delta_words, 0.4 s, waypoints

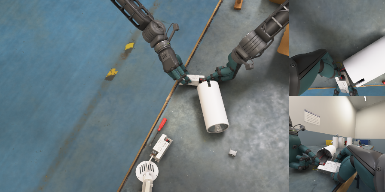R 64 1325 820, 59 69 -41, -6 -47 -88, 34, tips 16 23 124, 23 72 125, 7 71 125, -10 43 56. L 150 1324 809, -92 36 -15, -35 -93 -8, 0, tips 15 -41 125, 17 -52 126, 6 -44 67, -10 -42 59. Base. Camera 1352, -7 87 49, 100 8 0

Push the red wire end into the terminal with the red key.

R down 2 away 1 tipaway 0 close 15t501532489i499481495m499485494r500499500 L right 3 up 1 near 1t501490497i501508497m500500501r500500500 B500500500
